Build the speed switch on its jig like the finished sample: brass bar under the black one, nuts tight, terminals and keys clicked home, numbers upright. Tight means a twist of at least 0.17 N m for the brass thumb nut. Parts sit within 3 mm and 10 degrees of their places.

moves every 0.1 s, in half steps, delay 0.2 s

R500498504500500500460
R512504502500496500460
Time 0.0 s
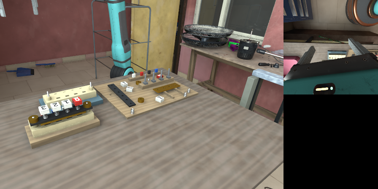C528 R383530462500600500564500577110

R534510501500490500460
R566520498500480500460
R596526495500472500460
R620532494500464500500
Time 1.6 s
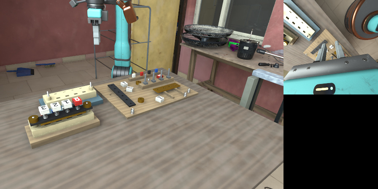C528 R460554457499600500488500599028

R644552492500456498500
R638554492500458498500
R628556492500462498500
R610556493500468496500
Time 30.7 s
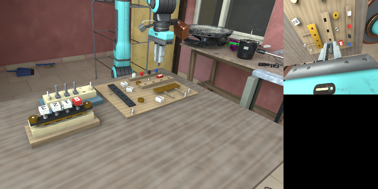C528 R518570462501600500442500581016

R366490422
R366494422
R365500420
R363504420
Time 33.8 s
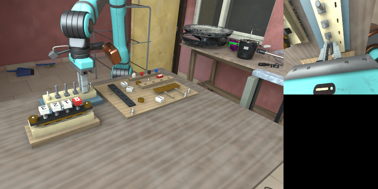C528 R450588420500600500442500581016

hold
hold
hold
hold
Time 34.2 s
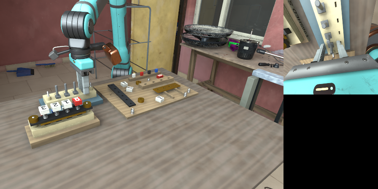C528 R450588420500600500442500581046

R502478504
R508456506
R536434515
R573430528
R611442541
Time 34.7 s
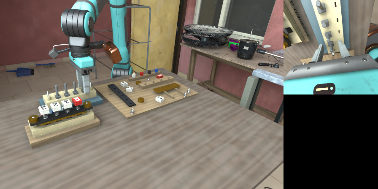C528 R450586421500600500442500581046

R636458548
R648478551
R650488553
R650498555
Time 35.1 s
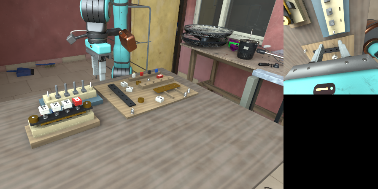C528 R467575426499600500442500582046

R650506555
R652516553
R650522553
R644532552
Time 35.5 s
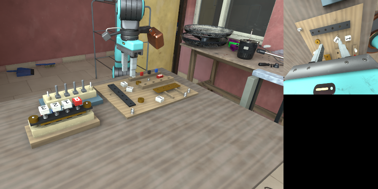C528 R494575436499600500442499582046

R634538548
R611548541
R587552531
R555552520
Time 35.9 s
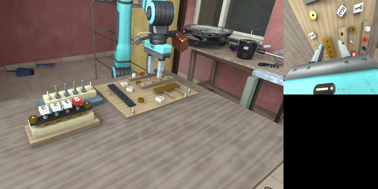C528 R519580445499600500442499582046

R528546511
R508530506
hold
R500500502
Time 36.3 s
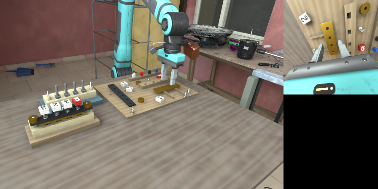C528 R531589449499600500442499582046

hold
hold
R498508502
R496518500
R496524500
